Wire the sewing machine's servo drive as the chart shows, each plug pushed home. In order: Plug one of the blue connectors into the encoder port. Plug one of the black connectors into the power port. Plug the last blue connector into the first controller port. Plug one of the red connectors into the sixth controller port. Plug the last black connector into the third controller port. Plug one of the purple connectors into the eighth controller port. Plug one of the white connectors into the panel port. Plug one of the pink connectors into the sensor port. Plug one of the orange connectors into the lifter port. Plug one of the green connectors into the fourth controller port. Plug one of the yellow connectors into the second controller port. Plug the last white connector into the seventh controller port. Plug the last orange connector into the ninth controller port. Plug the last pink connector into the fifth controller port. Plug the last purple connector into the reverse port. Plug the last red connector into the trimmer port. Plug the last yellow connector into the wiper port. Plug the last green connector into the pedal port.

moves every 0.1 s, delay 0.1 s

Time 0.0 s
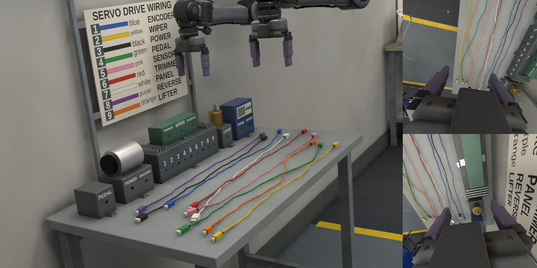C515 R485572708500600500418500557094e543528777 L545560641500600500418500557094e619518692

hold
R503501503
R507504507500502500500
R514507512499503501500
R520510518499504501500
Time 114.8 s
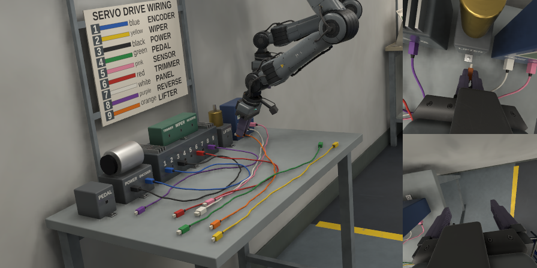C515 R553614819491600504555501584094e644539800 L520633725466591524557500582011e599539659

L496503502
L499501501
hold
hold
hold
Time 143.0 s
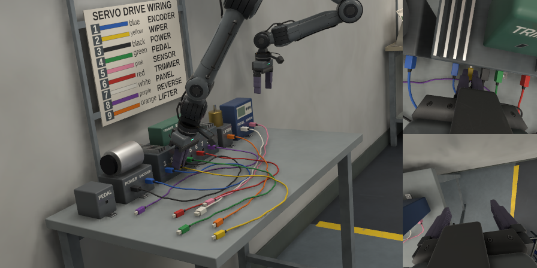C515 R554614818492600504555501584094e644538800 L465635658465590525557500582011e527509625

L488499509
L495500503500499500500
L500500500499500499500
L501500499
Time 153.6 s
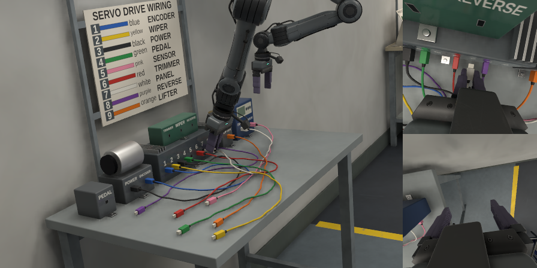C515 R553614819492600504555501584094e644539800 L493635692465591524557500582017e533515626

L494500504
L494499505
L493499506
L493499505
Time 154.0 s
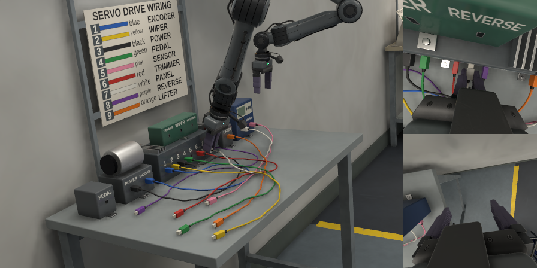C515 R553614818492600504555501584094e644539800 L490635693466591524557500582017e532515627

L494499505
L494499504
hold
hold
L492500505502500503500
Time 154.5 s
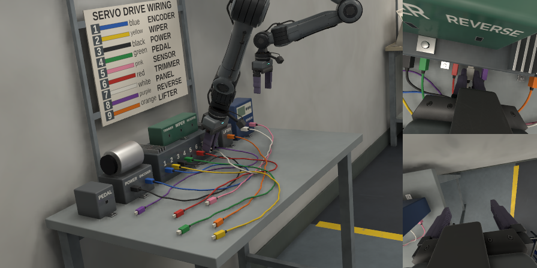C515 R554614818492600504555501584094e644539800 L490635694467591523557500582017e531515627

L491500507503500504500
L489500508
L487500510502500503500
hold
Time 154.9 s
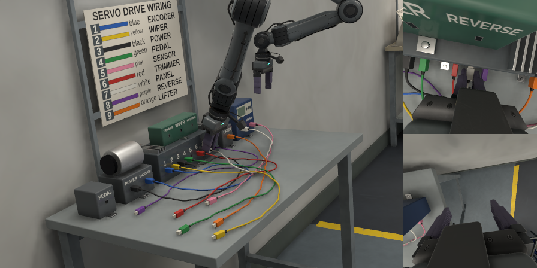C515 R554614818492600504555501584094e644538800 L489635694464590525557500582017e532516627

L492499506
L496500503501499500500
L501500499499499498500
L502500498499500499500
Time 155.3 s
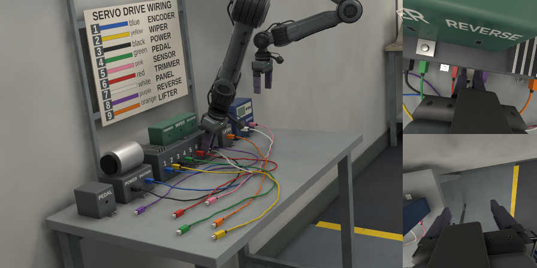C515 R553614819492600504555501584094e644539800 L489635694465590524557500582017e531516627

hold
hold
hold
L502500499500500500510
L502500498500500500506
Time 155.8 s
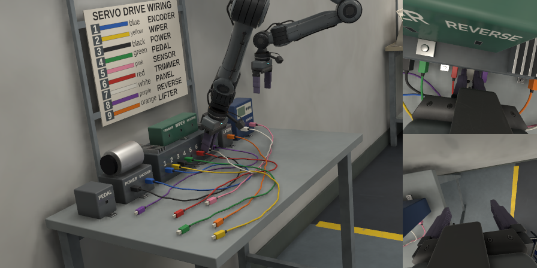C515 R553614819491600504555501584094e644539800 L489635694465590524557500582017e531516627

hold
hold
L502497499
L505490497
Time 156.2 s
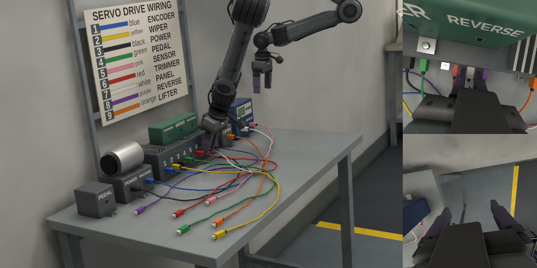C515 R553614819492600504555501584094e644539800 L489635694465590524557500582023e532516627

L509481491500498499500
L512473484500496500500
L511473473500493500500
L506480459500488500500
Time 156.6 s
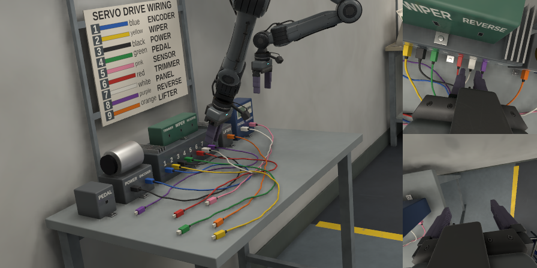C515 R553614819491600504555501584094e644539800 L494625689464591523553500585023e533509621

L500488449500485500500
L497495446500484500500
L495499446500483500500
L495500446500482500500
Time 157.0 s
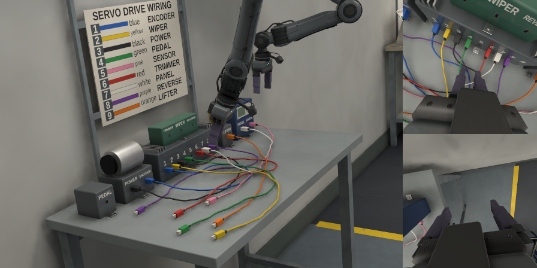C515 R553614819491600504555501584094e644539800 L495621666460591514532500595023e537496614

L495500447500482500500
L495500449500482500500
L495500451499481500500
L496500452499482500500
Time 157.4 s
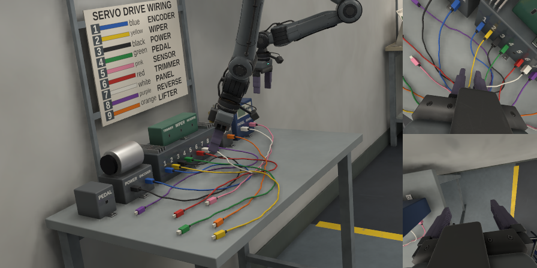C515 R553614819492600504555501584094e644539800 L494621643458591502504500600023e539489611

L496500452500482500500
L496500451500481500500
L496500452500482500500
L496500452500482500500
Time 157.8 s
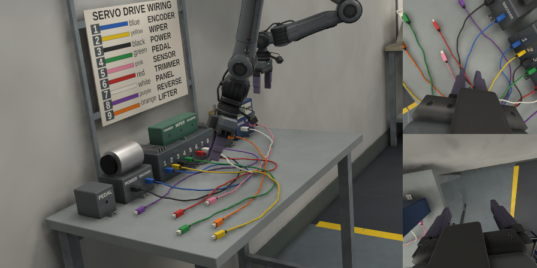C515 R553614819492600504555501584094e644539800 L494621621459591490475500597023e539485610

L496500450499482500500
L496499449499482500500
L497498448500482500500
L497496447500482500500
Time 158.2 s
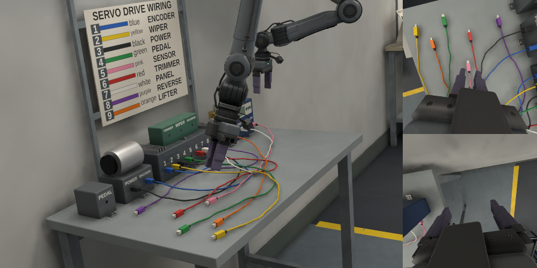C515 R553614819491600504555501584094e644539800 L493621598464591479449500586023e539484610

L497492447500482500500
L498487449500484500500
L499483454499487500500
L499481463499489500500
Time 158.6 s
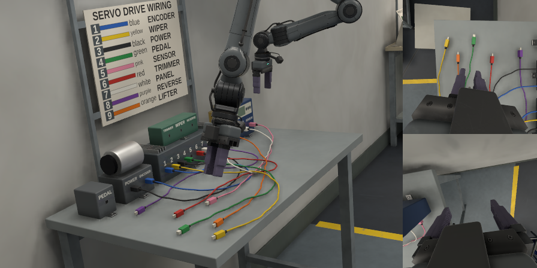C515 R553614819491600504555501584094e644539800 L494616575470591470429500570023e539483610

L499482473500492500500
L499486482500496500500
L500491489500498500500
L500494494
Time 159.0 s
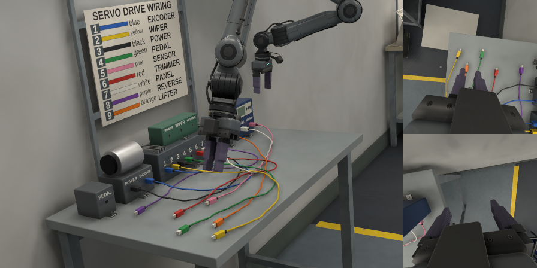C515 R553614819492600504555501584094e644539800 L494609564473591467422500563023e539478609

hold
L500500500
hold
L500500500
hold
R500502500 L500502500
R500507500e500508500 L500507500e499507500
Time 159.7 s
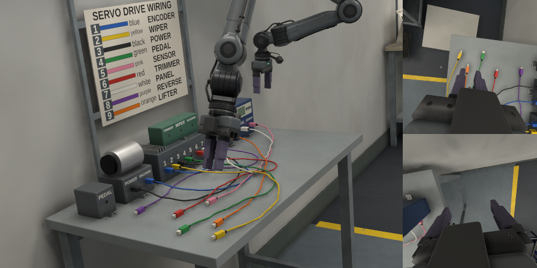C515 R553614819492600504555501584094e644539800 L494608563474591467422500562023e539477609

R500514500e501516500 L500514500e499514500
R500520500e500520500 L500521500e500520500
R500525500e499520499 L501525500e500525501
R500524500e499520499 L500523500e500523501
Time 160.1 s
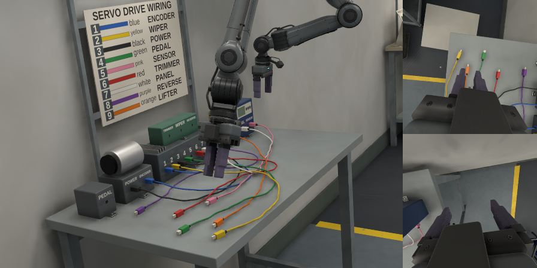C515 R553620819492600504555501584094e644544800 L494614563473591467422500562023e538483609

R500521500e500520499 L499520500e500521500
R500519500e500520499 L500519499e500519500
R500519500e500520500 L501520500e500520500
R500519500e500520500 L499519500e500519500
